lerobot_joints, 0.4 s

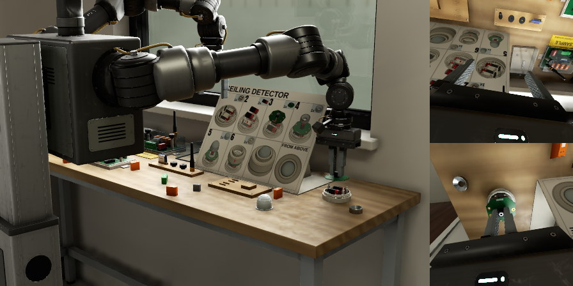R joints 100 25 -120 61 -72 21 113, 647 -329 79, -1 0 -100, -24 97 0, 13. L joints 122 9 -124 74 -72 38 152, 607 153 248, 0 0 -100, 0 100 0, 110. Torso joints 734. Base. Camera -607 -1326 526, 62 75 -23, 77 -64 -1
{"right_j1.pos": 100.2, "right_j2.pos": 24.9, "right_j3.pos": -119.9, "right_j4.pos": 60.6, "right_j5.pos": -72.2, "right_j6.pos": 20.6, "right_j7.pos": 112.5, "right_grip.pos": 11, "left_j1.pos": 122.1, "left_j2.pos": 8.7, "left_j3.pos": -124.0, "left_j4.pos": 74.1, "left_j5.pos": -71.6, "left_j6.pos": 38.1, "left_j7.pos": 152.0, "left_grip.pos": 100, "t1.pos": 734.1, "forward.pos": 0.0, "left.pos": 0.0, "turn_left.pos": 0.0}

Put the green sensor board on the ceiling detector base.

{"right_j1.pos": 99.5, "right_j2.pos": 24.5, "right_j3.pos": -120.0, "right_j4.pos": 59.3, "right_j5.pos": -71.7, "right_j6.pos": 20.5, "right_j7.pos": 112.7, "right_grip.pos": 7, "left_j1.pos": 122.1, "left_j2.pos": 8.6, "left_j3.pos": -124.1, "left_j4.pos": 74.0, "left_j5.pos": -71.7, "left_j6.pos": 38.2, "left_j7.pos": 152.0, "left_grip.pos": 100, "t1.pos": 734.1, "forward.pos": 0.1, "left.pos": 0.0, "turn_left.pos": 0.0}
